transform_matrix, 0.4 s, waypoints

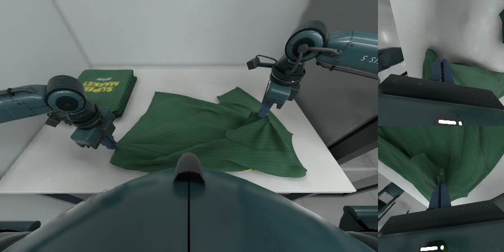R 416 -237 950, 0 0 -100, 88 -48 0, 3. L 342 255 877, 1 0 -100, 99 -14 1, 4. Base. Head 0 52. Camera 104 0 1279, 62 0 -79, 0 -100 0
right matrix: 0.477 0.879 0.002 0.416 0.879 -0.477 0.000 -0.237 0.001 0.002 -1.000 0.950; gripper: 0.003
left matrix: 0.145 0.989 0.008 0.342 0.989 -0.145 -0.004 0.255 -0.003 0.009 -1.000 0.877; gripper: 0.004
base: 0.000 0.000 0.000
head: -0.001 0.908

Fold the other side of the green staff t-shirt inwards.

right matrix: 0.475 0.880 -0.002 0.415 0.880 -0.475 0.000 -0.236 -0.001 -0.001 -1.000 0.955; gripper: 0.000
left matrix: 0.142 0.990 0.006 0.342 0.990 -0.142 -0.005 0.256 -0.004 0.006 -1.000 0.880; gripper: 0.006
head: -0.001 0.907
